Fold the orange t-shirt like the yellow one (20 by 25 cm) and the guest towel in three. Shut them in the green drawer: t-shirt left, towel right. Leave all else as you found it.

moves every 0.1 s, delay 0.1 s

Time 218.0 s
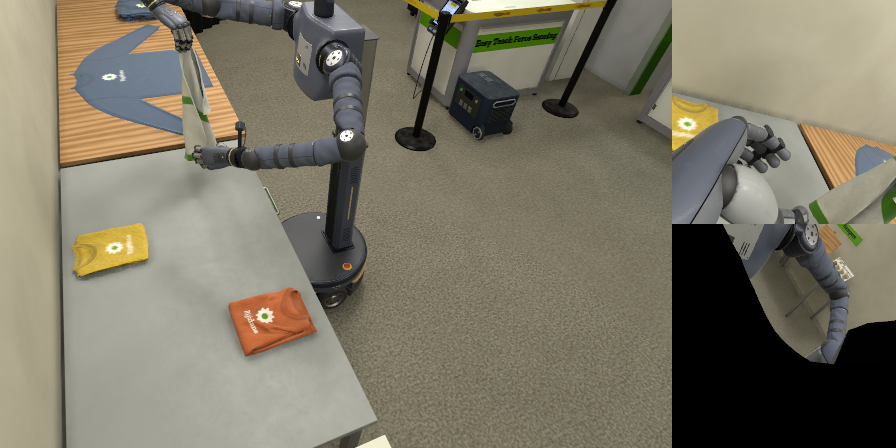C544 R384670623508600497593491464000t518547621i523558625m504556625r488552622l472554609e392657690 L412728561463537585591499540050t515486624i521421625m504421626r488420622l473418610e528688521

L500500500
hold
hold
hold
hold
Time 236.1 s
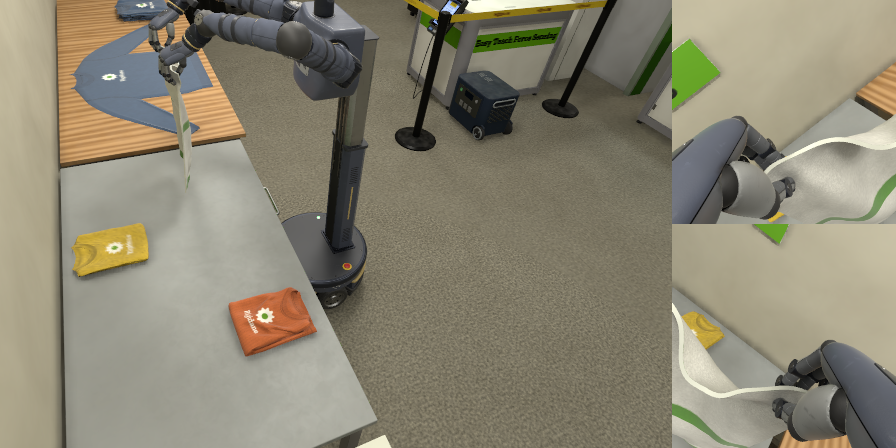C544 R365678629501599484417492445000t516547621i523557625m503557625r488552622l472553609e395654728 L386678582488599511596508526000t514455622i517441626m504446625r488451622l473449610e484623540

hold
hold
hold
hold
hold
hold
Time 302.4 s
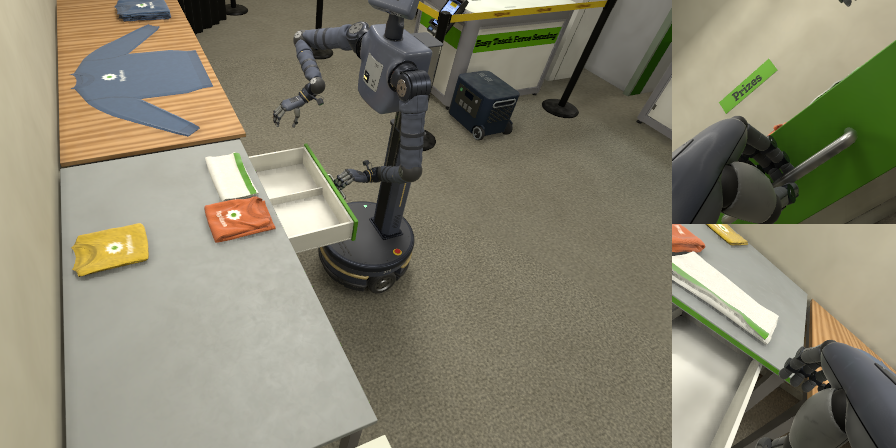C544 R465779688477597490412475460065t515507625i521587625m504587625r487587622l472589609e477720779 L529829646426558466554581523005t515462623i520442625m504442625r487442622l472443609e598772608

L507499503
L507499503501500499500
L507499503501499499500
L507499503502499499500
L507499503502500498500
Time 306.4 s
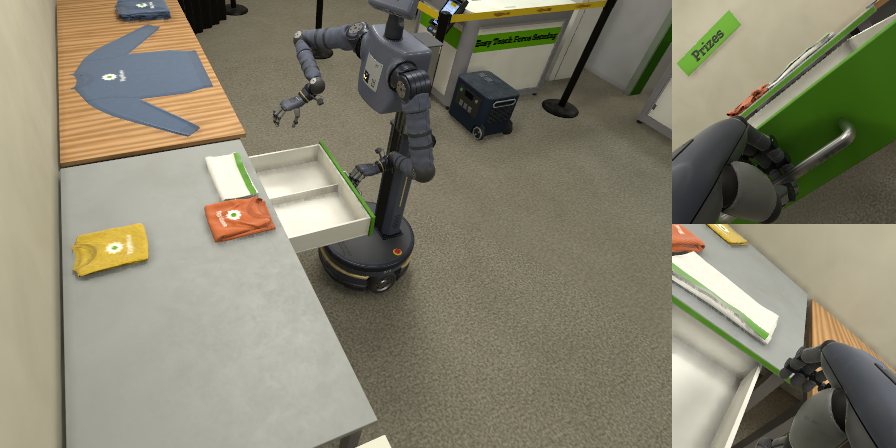C544 R465779688477597490412475460065t515507625i521587625m504587625r487587622l472589609e477720779 L546829654448582477575557533001t516460623i522444624m504444625r487442622l473444609e610768604

Li498513495
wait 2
Lt502479491i500511496m500506497
Lt501483493i500508497m500505498r500505498
Lt500491497i500504499m500503499r500503499l500501500
Lt500499500i499500500m501500500r501500500l500499500
L501499500t500501500i499499500m500499500r500499500
L501497501500499501500t500502499i499498499m500498499r500497500l500498500
L501497501i500498499m500498499l500497500
L501498501500500501500
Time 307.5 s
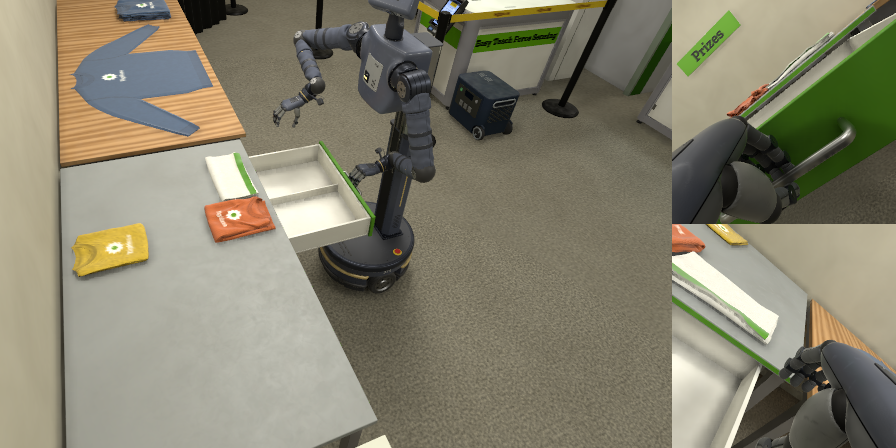C544 R465779688477597490412475460065t515507625i521587625m504587625r487587622l472589609e477720779 L546829654448582477575557533006t516463623i521441625m504442625r487440622l473443609e610768604

Lt500504500i500496500m500495500r500496500l500493500
Lt500506501i500494501m500495500l500493500
Lt500507501i500494501m499494500r500496500l500493500
Lt500505501i500498501m499497500
Lt500504501i500499501m500498501r500497500l500497500
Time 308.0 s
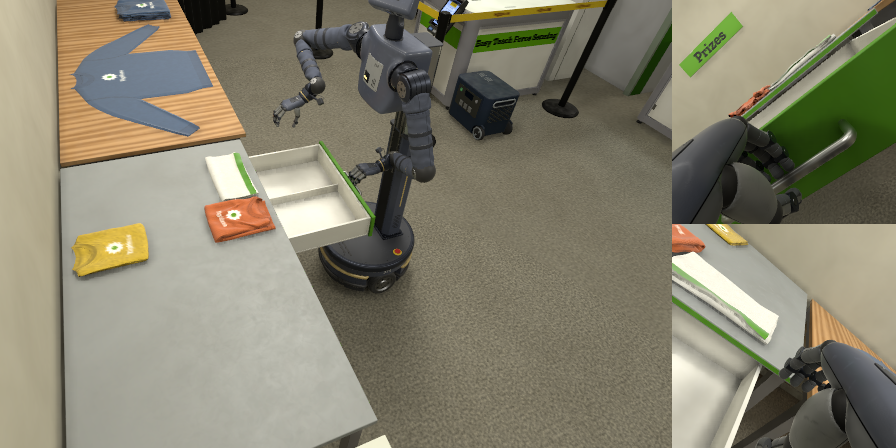C544 R465779688477597490412475460065t515507625i521587625m504587625r487587622l472589609e477720779 L546828654447582477575558533020t515470623i521434625m504435625r487435622l473434609e610768604

L500499500
L502491499501500499500i500499500m500499500l500498500
L505476497502499496500
L506465494503499494500t500502500i500498500m500498500r500498500l500498500
L505461492503500495500i500498500
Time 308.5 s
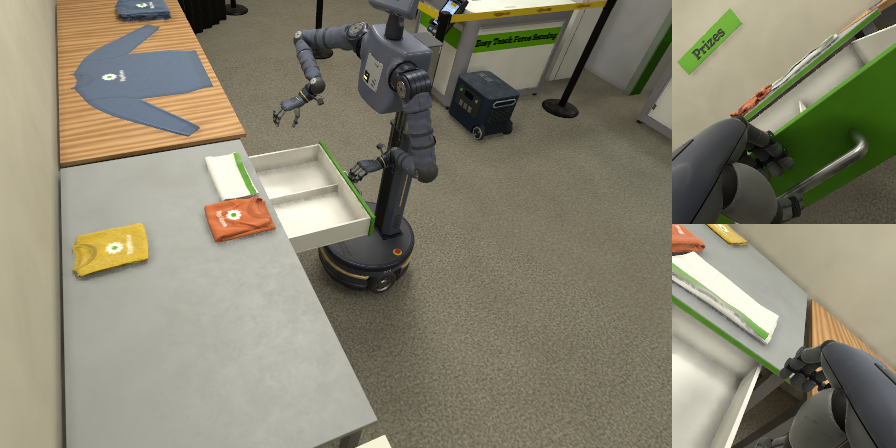C544 R465779688477597490412475460065t515507625i521587625m504587625r487587622l472589609e477720779 L548822653451584478577554535026t515474624i521433626m504433625r487432622l473430609e612767602

L503461490502500496500t500504500i500496500m500496500r500496500l500497500e506488480
L502462489e504489482
L501467489500500499500t500504500i500496500m500496500r500496499l500496500
L501473488500500499500
L498479485t500504500i500496500m500496500r500496500l500496500
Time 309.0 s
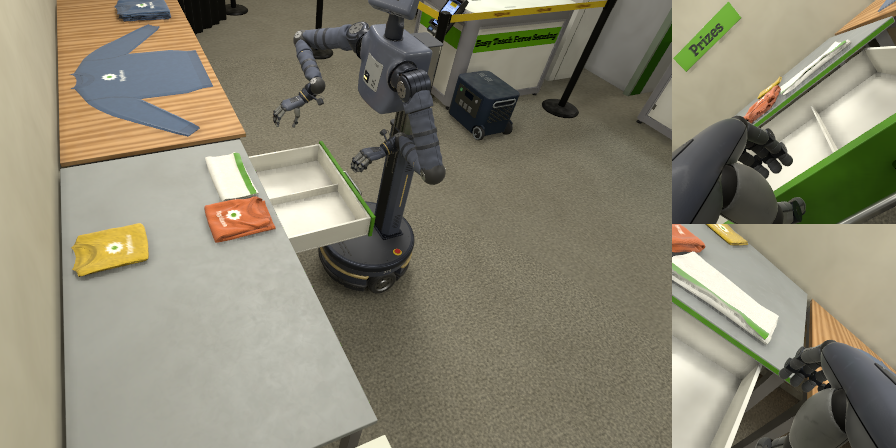C544 R465779688477597490412475460065t515507625i521587625m504587625r487587622l472589609e477720779 L549803648456588480580548536036t515478624i521428626m504428625r487427621l473425609e616760592

L493483482
L486486479500500501500t500505500i500496500m500496500r500496500l499495500
L481487476m500497500
L476487473499500501500t500505500i500496500m500495500r500495500l500495500e489487478
L473488471499500501500l500497500e487486478
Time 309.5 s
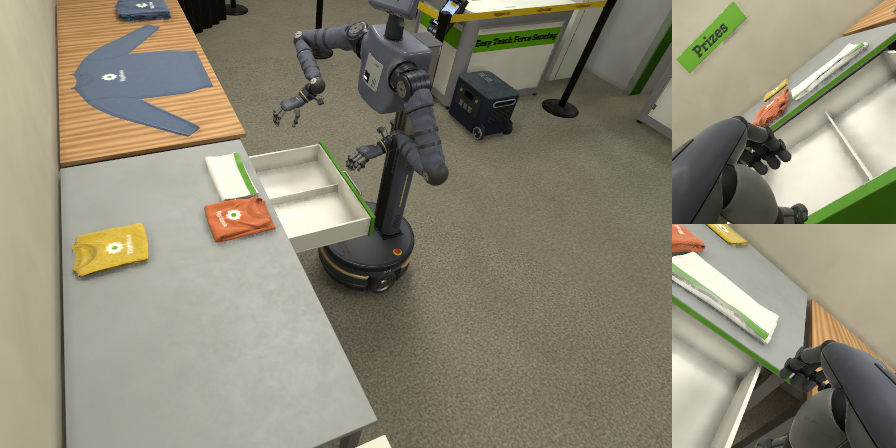C544 R465779688477597490412475460065t515507625i521587625m504587625r487587622l472589609e477720779 L543794637456588480580548536047t515484624i521422626m504422625r487422621l472419609e616754583

L471490470t500505500i500495500m500495500r500495500l500496500e487485478
L470492470500500502500t500503500m500497500
L469494470t500504500i500495500m500496500r500496500l500496500
L470495471499500501500l500498500
L473497472499500501500t500505500i500496500m500496500r500496500l501499500
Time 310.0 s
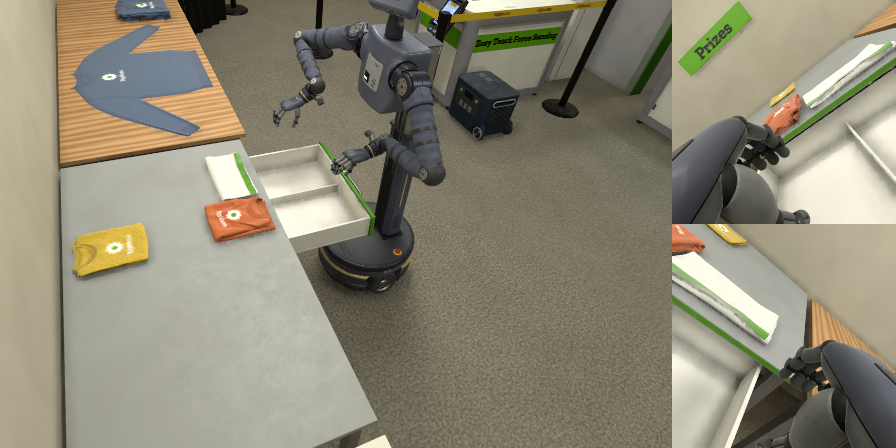C544 R465779688477597490412475460065t515507625i521587625m504587625r487587622l472589609e477720779 L527790621454586480579550536060t515490624i521416626m504416625r487415622l472413609e610746572

L474498474499500502500l501499500
L475499474t500505500i500496500m500496500r500496500l500496499e490489489
L475500474499500502500m500497500l499496499e489489489
L475500474499500502500t500504500i500496500m500495500r500496500l499495498
L474500474499500502500
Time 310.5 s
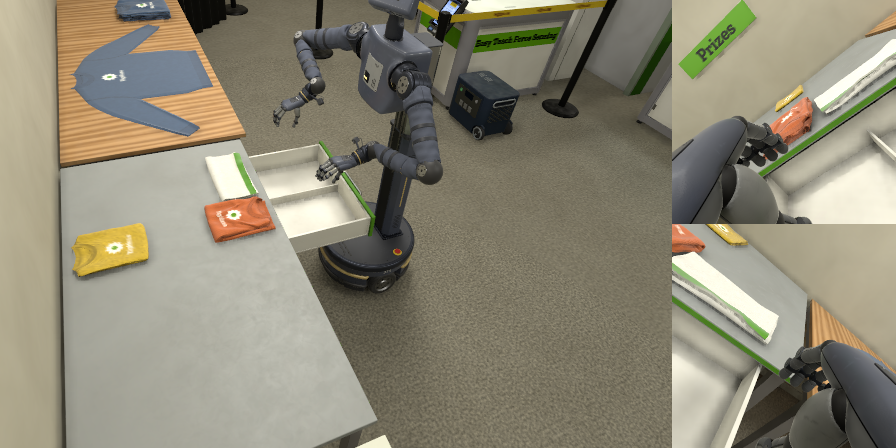C544 R465779688477597490412475460065t515507625i521587625m504587625r487587622l472589609e477720779 L513789607452585478577553535071t515496625i521410626m504410625r487410622l472408608e605740565

L474500475499500502500t500504500i500496500m500496500r500495500l500497499
L474500475499500502500
L474500475499500502500t500504500i500496500m500496500r500496500l499494498
L473501475499499502500e488497496
L472501477500500502500t501504500i500496500m500496500r500496500l500496498
